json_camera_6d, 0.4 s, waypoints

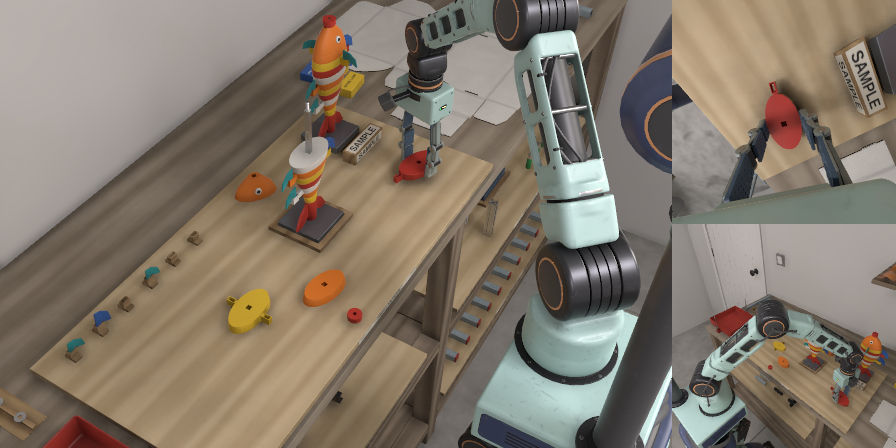R 165 -129 1663, 1 72 70, -67 -52 54, 52. Base. Camera 1121, 0 -71 -70
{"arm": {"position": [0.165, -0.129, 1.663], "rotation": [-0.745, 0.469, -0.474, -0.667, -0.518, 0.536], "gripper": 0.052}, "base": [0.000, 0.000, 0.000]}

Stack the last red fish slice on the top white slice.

{"arm": {"position": [0.150, -0.190, 1.590], "rotation": [-0.963, 0.188, -0.191, -0.268, -0.672, 0.690], "gripper": 0.048}, "base": [0.000, 0.000, 0.000]}
